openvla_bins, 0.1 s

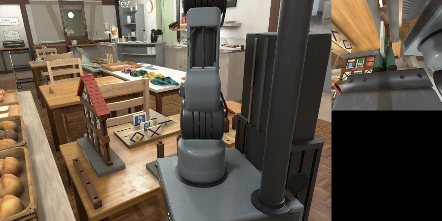R 85 3 896, -18 96 20, 54 26 -80, 5. Base. Camera 521, -4 -94 -33

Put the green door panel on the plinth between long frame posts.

129 130 128 128 128 128 1 128 128 128
